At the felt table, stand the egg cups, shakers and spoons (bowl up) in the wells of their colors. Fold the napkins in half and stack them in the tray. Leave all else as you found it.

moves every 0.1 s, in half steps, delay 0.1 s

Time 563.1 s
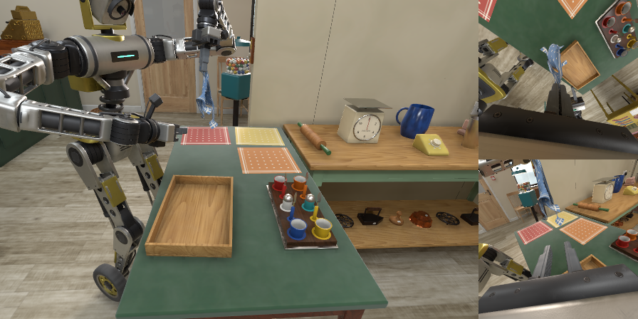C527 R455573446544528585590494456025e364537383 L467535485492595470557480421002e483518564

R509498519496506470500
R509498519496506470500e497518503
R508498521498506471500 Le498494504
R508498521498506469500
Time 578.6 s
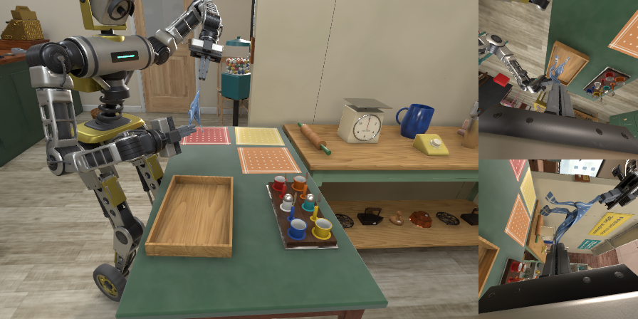C527 R464573450563501578477405520002e367598433 L466543493490582444598519511002e456484593

hold
hold
hold
hold
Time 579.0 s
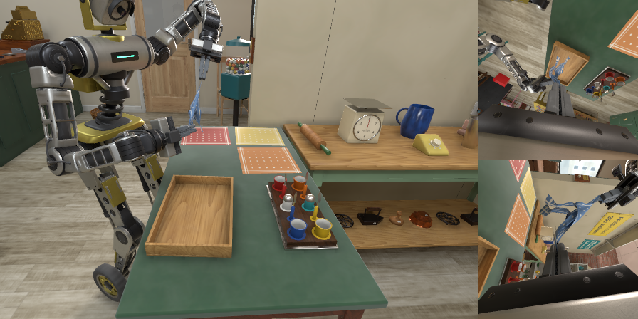C527 R464573450563501578477405520002e367598433 L466543493490582444598520511002e456484593

hold
hold
hold
hold
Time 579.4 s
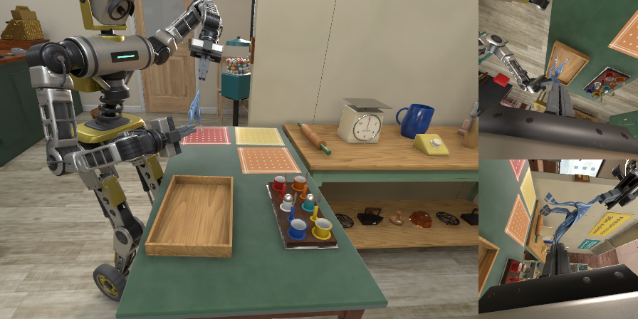C527 R464573450563501578477405520002e367598433 L466543493490582444597520511002e456484593

hold
hold
hold
hold
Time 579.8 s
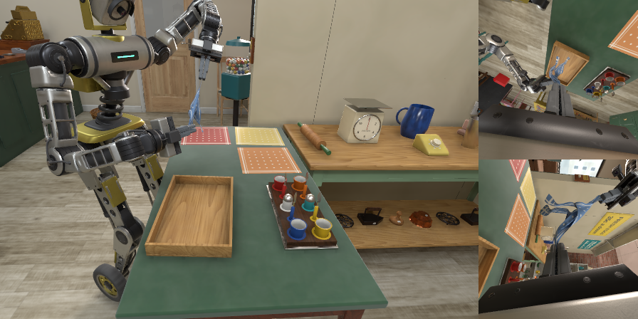C527 R464573450563501578477405520002e367598433 L466543493490582444598520511002e456484593

hold
hold
hold
R501502498501500503500
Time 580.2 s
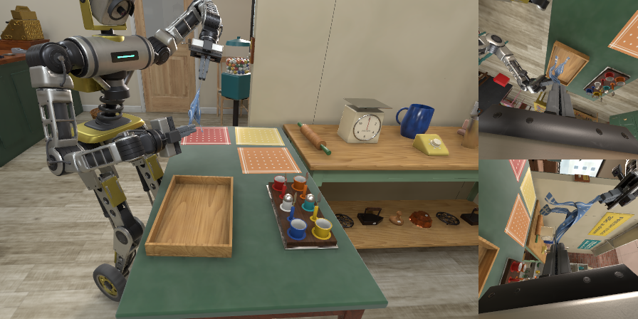C527 R464573450563501578477405520002e367598433 L466543493490582444598519511002e456484593

R500502496504498506500 L499498502498502499500
R500504491506496507500 L499498502499504497500
R500504489506496507500
R500504489505496509500 L501498503501504498500e505510504
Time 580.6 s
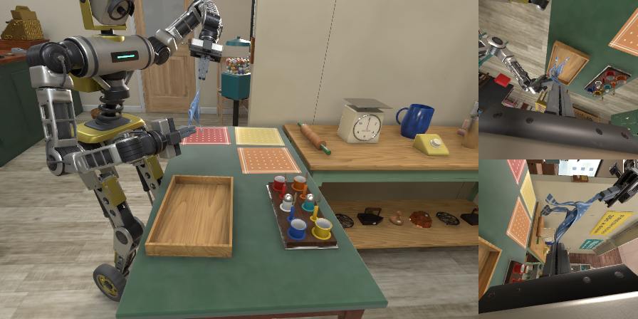C527 R464574449562501579480403516002e367598432 L466543493490582443598518509002e456484593

R498504490505496509500 L501498503500504496500e506514507
R498504490505496509500 L501498503500504496500
R500504489507496509500 L498498504499504497500
R500506489507496509500 L501498503499504497500
